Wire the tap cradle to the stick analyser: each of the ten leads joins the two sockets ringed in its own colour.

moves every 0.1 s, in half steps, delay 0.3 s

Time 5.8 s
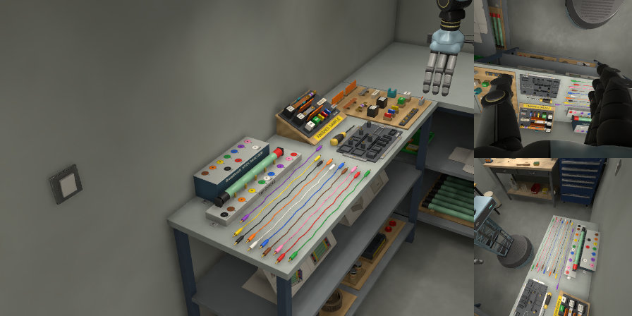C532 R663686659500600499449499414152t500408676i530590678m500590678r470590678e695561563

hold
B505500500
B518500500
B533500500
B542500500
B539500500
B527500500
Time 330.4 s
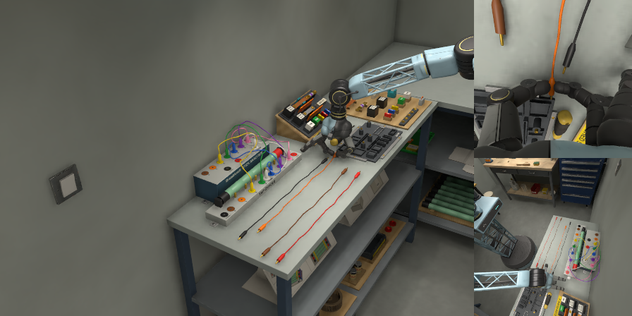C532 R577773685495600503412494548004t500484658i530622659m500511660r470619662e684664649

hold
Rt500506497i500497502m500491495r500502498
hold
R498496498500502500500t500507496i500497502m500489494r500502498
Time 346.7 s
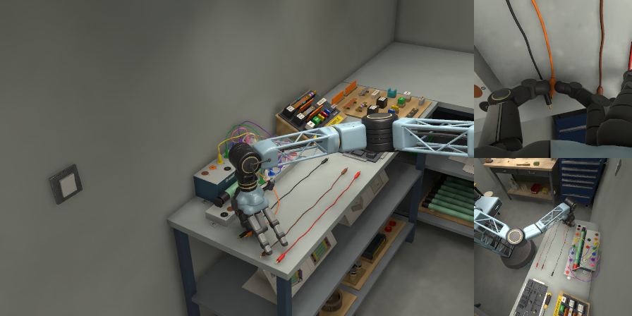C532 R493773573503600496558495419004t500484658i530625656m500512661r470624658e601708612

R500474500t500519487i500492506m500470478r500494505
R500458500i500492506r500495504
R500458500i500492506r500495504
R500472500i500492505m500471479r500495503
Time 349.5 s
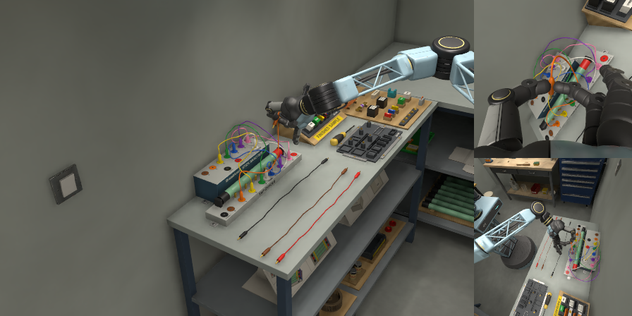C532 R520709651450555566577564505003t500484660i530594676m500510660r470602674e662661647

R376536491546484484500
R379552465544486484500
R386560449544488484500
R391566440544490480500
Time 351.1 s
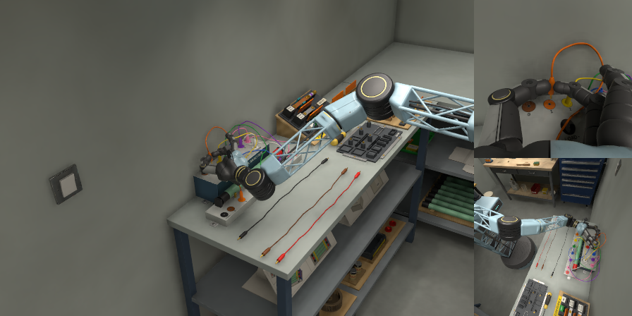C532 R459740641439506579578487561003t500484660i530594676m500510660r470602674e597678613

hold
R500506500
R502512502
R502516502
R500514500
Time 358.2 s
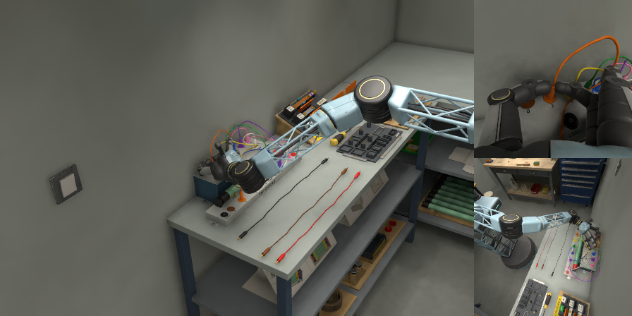C532 R458746644450526583583485555003t500485657i530602674m500511659r470606671e595678611

hold
Ri500506497m500474482
Rt500510494i500514491m500483489r500509495
Rt500500499i500518487m500499498r500517490
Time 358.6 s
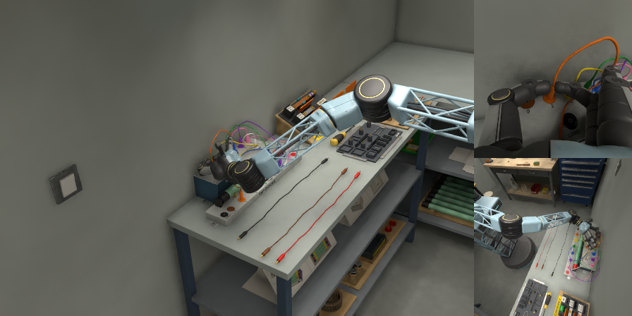C532 R458746644450526583582485555002t500485657i530602674m500511659r470599675e595678611

Rt500494501i500513490m500508501r500519488
Rt500493501i500508494m500509501r500516489
Rt500494501i500507494m500508501r500512490
Rm500503500
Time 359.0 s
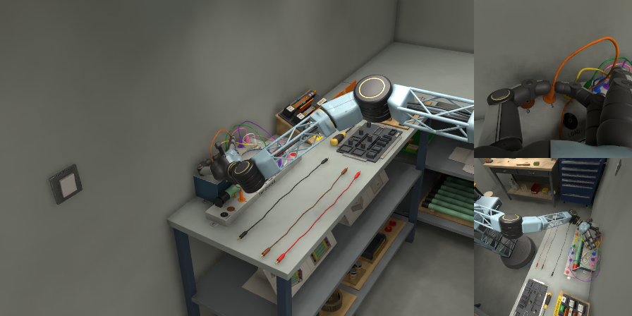C532 R458746644450526583582485555004t500484657i530614666m500512659r470606671e595678611

Rt500499500i500503497
Rm500499500r500505496
Rt500501500
Rr500503497
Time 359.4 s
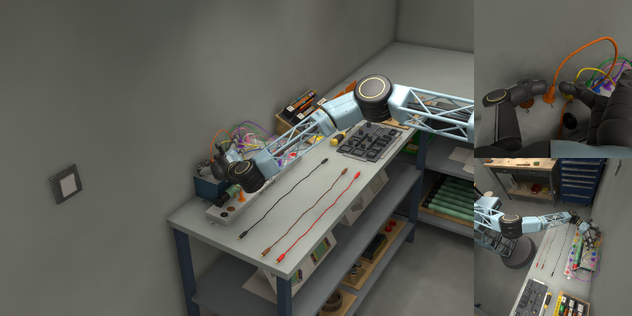C532 R459746644450526583582485555019t500478658i530624658m500520660r470621660e595678611

hold
R502500496
R509498485
R516492473
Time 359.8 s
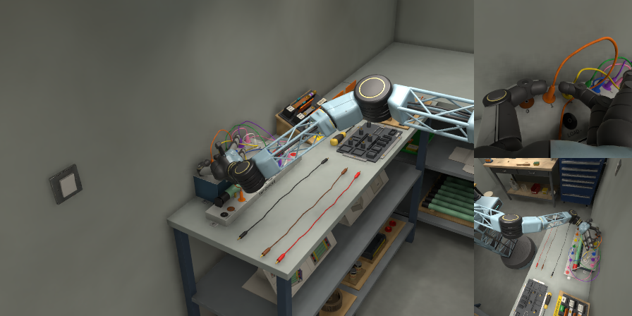C532 R459746644450526583582485555018t500478658i530625657m500520660r470625657e595678611

R521482464
R526472458496500500500e513476513
R531462451484502499500e524468522
R535460443470504495500
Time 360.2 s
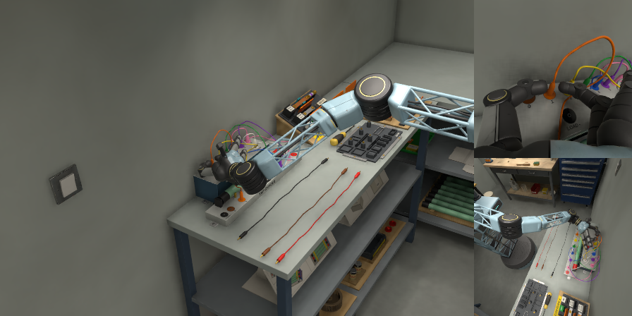C532 R460745641450526583582485555018t500478658i530625657m500520660r470625657e596676611

R541466427456508494500
R546478416446512493500
R548490410442516495500
R551498408442520495500e517506516
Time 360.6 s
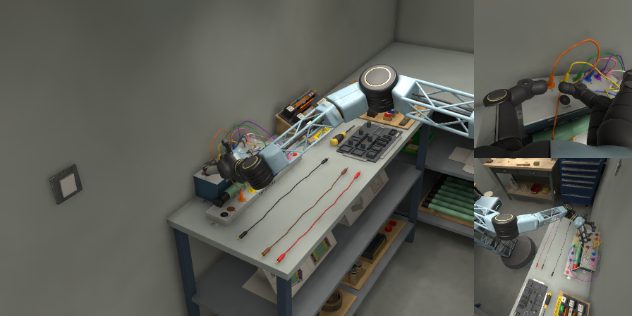C532 R466739631451535580583490555018t500478658i530625657m500520660r470625657e600670615

R549506408444524495500e511520511
R549510408446528497500e507532509
R549512408448532497500e502540504
R551516408450534495500
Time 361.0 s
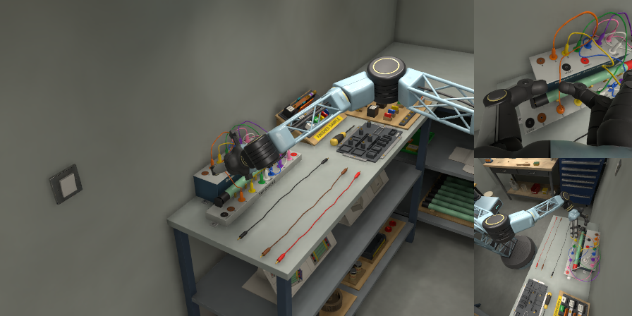C532 R476736613460564566588507548018t500478658i530625657m500520660r470625657e605667620

R553518406452538496500r500511491
R555520401454544494500
R559520387453552492500r500536473
R559520363449560487500r500550466e468562471
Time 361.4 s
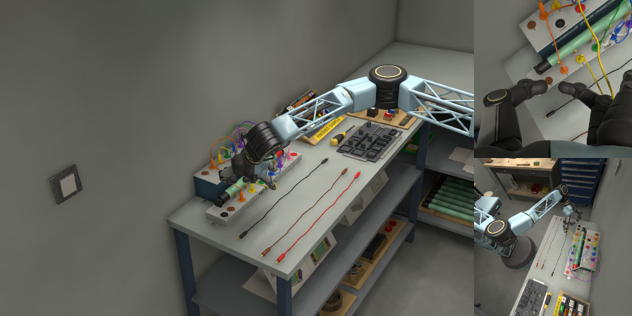C532 R486739595470584546595520526018t500478658i530625657m500520660r470607670e607674622

R501494492502498500500r500568454 B500500500
R487486507508486501500r500580449
R499482484r500581441
R509496465r500555445
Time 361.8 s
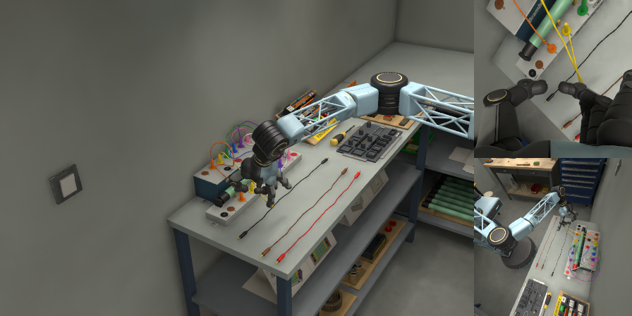C532 R495744588476591535597525500018t500478658i530625657m500520660r470562688e609681624

R511502471r500557442
R515496471
R514494473r500552444
R512498473481528488500r500552443
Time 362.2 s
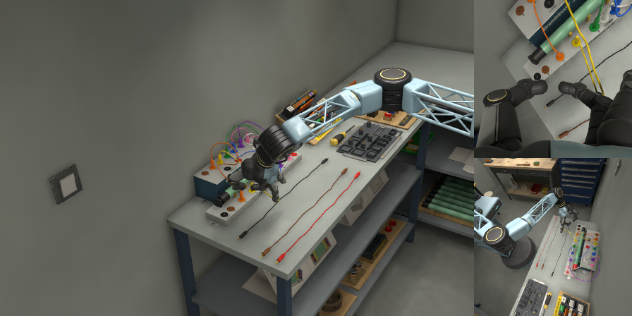C532 R491743592465585541594528520018t500478658i530625657m500520660r470598675e612678626

R512498473r500551442
R512498473r500551442
R512498475
Rr500547448
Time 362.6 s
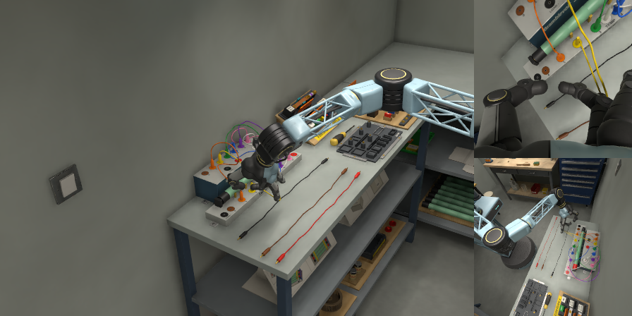C532 R491743593465585540593529521018t500478658i530625657m500520660r470604672e613678627

R510496475r500547447
hold
R510498475
R512498475
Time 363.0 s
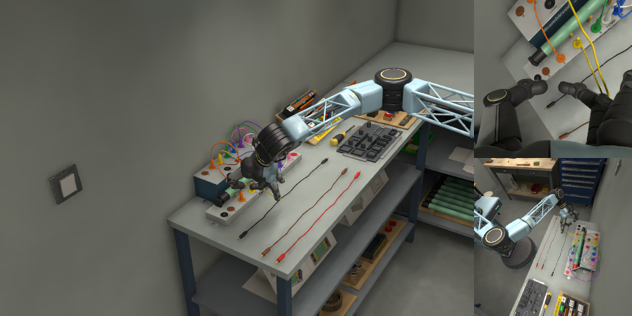C532 R490743593465585539593529520018t500478658i530625657m500520660r470606671e613678627

R512498477
R508498483r500546447
R503500492
R500500504r500545446
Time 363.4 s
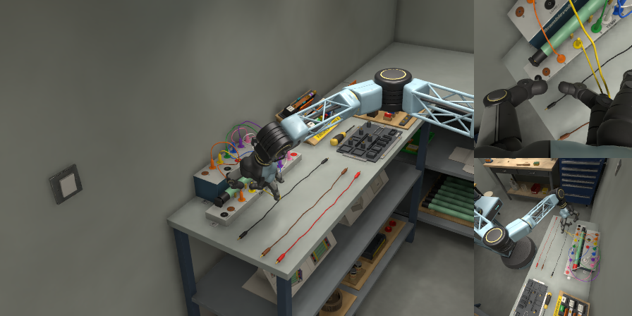C532 R490743594465585539594529520018t500478658i530625657m500520660r470607670e613678627

R497500512r500543447e473512484
R495500514r500540449
R495502514
R497498506
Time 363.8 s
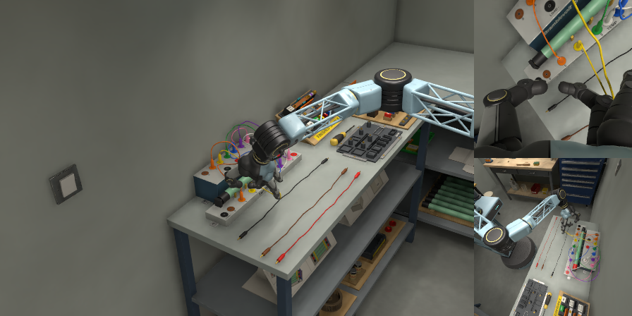C532 R488743596466586538594529518018t500478658i530625657m500520660r470614665e612678627

R504498500
R507498495r500527461
Rr500526462
Rr500525464
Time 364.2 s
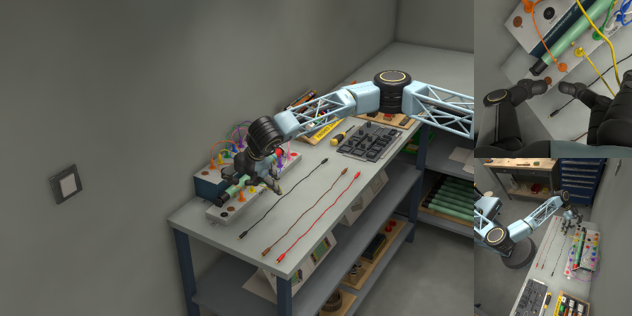C532 R486744601468587537595528515018t500478658i530625657m500520660r470627654e612680626

Rr500524465
R507498487r500523466
Rr500523467
R505498488r500522468
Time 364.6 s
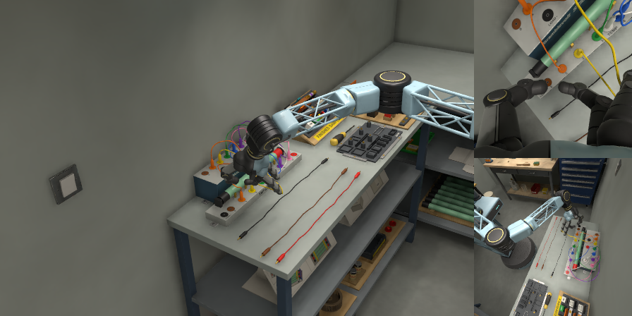C532 R486744602469588537595528513018t500478658i530625657m500520660r470629653e612680626

R500498498r500522469
R493500509r500522470
R486502521r500520472
R482502526r500518475
R479502528r500513481
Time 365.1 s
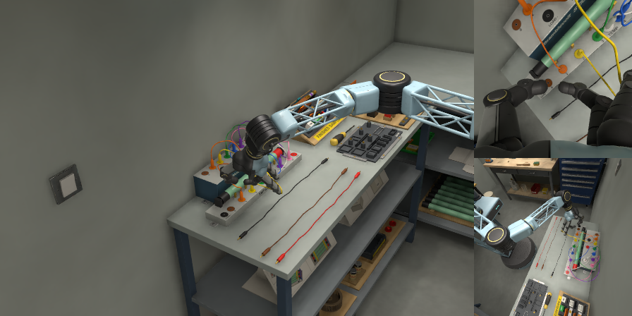C532 R485744603470588537595528513018t500478658i530625657m500520660r470630652e611680626

R482500526r500511484
R486500521r500509487
R491500513r500506492
Rr500498503
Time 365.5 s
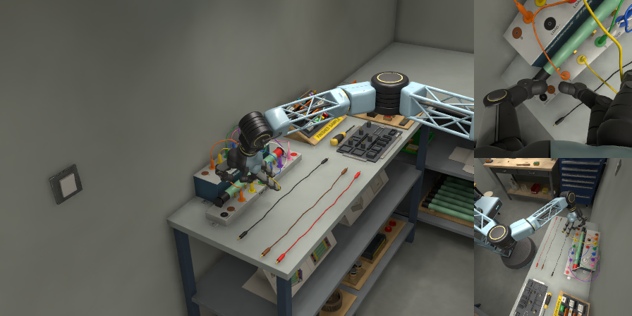C532 R481744608473589536596526509018t500478658i530625657m500520660r470637644e609680624

Rr500492509
Rr500490510
Rr500492509
hold
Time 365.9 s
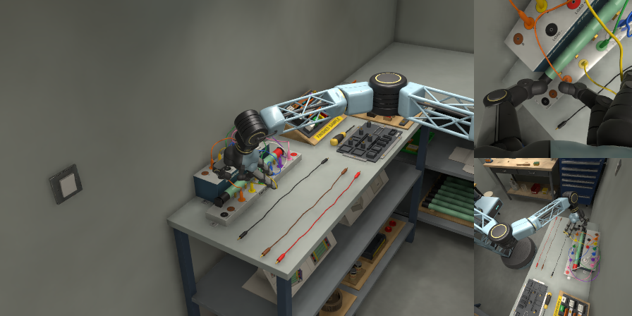C532 R479745610474589536597525507018t500478658i530625657m500520660r470634647e607680622

hold
hold
Rr500486511
Rr500484512
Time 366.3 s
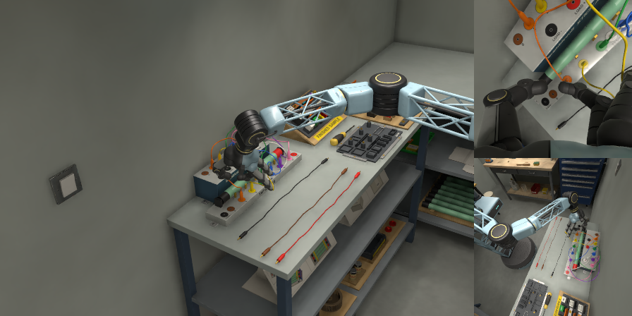C532 R479745611474589537597525507018t500478658i530625657m500520660r470625656e607680622

Rr500484512
Rr500483510
Rr500483509
Rr500482509
Rr500482508
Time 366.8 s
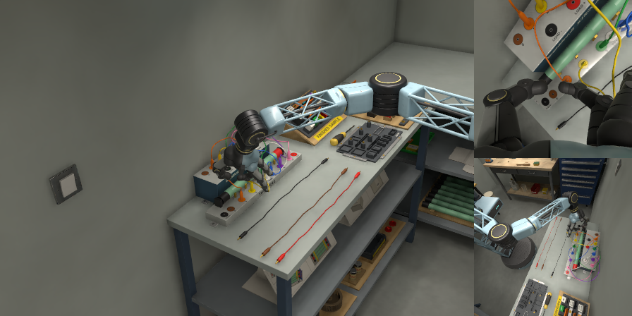C532 R479745611474589537597525507018t500478658i530625657m500520660r470611667e607680622

Rr500482507
Rr500481506
Rr500481505
Rr500481504
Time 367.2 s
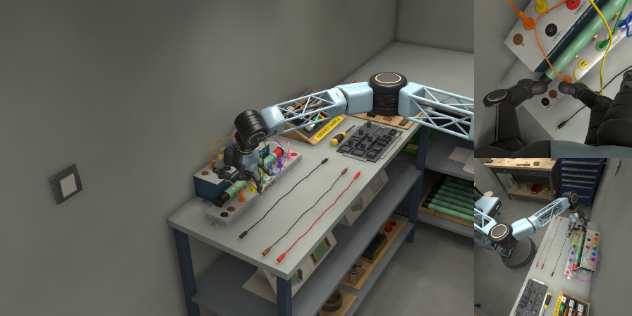C532 R479745611474589537597525507018t500478658i530625657m500520660r470590679e607680622

Rr500481503
Rr500481502
Rr500481501
Rr500481500
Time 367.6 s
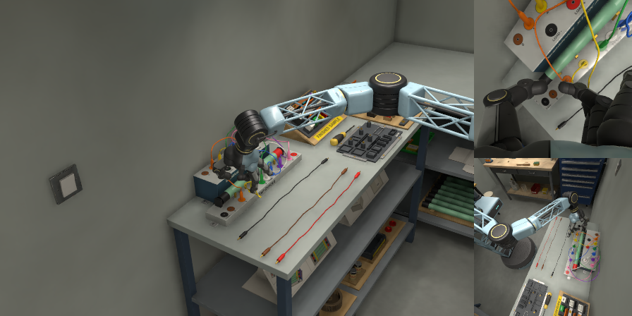C532 R479745611474589537597525507018t500478658i530625657m500520660r470567685e607680622

Rr500481499
Rr500484498
Rr500488498
Rr500492498
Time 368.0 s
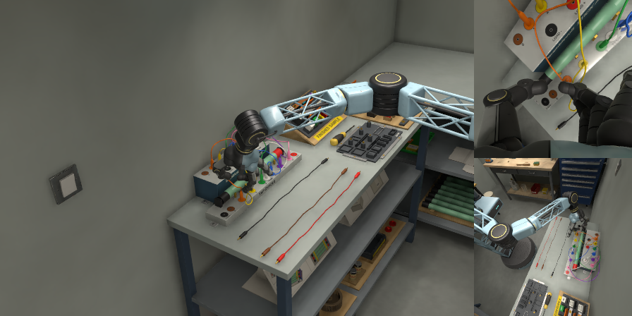C532 R479745611474589537597525507018t500478658i530625657m500520660r470543687e607680622

Rr500494497
R500494500r500495497
R498482498r500495497e496496498
R494470497r500495497e492492497
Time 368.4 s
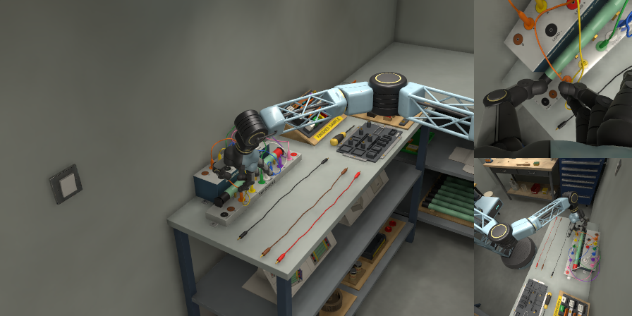C532 R479745611474589537597525507017t500479660i530625657m500520660r470526685e607680622

R492462497r500494497
R492458497r500495497
R494460497
R494466497
